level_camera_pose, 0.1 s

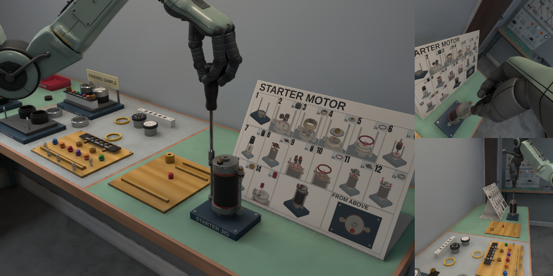R 4 249 840, 0 100 1, 89 1 -45, 19, tips 15 44 149, 28 77 150, 7 88 151, -16 65 144. Base. Camera 580, 0 42 91, 100 1 0
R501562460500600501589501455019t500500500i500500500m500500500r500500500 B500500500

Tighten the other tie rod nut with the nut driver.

R503563460500600500567500426008t502497500m499493498r501497499
